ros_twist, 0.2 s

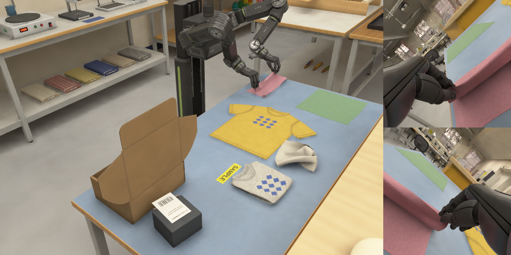R 457 -99 50, 41 0 -91, 91 0 41, 0, tips 12 40 104, 19 44 106, 3 44 106, -11 38 103, -23 40 92. L 451 132 47, 40 0 -92, -92 2 -40, 0, tips 12 -33 105, 19 -43 106, 4 -43 106, -10 -38 102, -23 -40 92. Base. Camera 1295 -1592 882, -56 63 -55, 76 64 -4

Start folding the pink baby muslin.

right_twist: {linear: {x: -0.009, y: 0.005, z: -0.008}, angular: {x: 0.00, y: 0.10, z: 0.00}}
right_gripper: {position: 0.000}
right_thumb: {thumb_x: 0.000, thumb_y: 0.000, thumb_z: 0.000}
right_index: {index_x: 0.000, index_y: 0.000, index_z: 0.000}
right_middle: {middle_x: 0.000, middle_y: 0.000, middle_z: 0.000}
right_ring: {ring_x: 0.000, ring_y: 0.000, ring_z: 0.000}
right_little: {little_x: 0.000, little_y: 0.000, little_z: 0.000}
left_twist: {linear: {x: -0.004, y: 0.004, z: -0.006}, angular: {x: 0.00, y: 0.10, z: -0.01}}
left_gripper: {position: 0.000}
left_thumb: {thumb_x: 0.000, thumb_y: 0.000, thumb_z: 0.000}
left_index: {index_x: 0.000, index_y: 0.000, index_z: 0.000}
left_middle: {middle_x: 0.000, middle_y: 0.000, middle_z: 0.000}
left_ring: {ring_x: 0.000, ring_y: 0.000, ring_z: 0.000}
left_little: {little_x: 0.000, little_y: 0.000, little_z: 0.000}
cmd_vel: {linear: {x: 0.000, y: 0.000}, angular: {z: 0.00}}
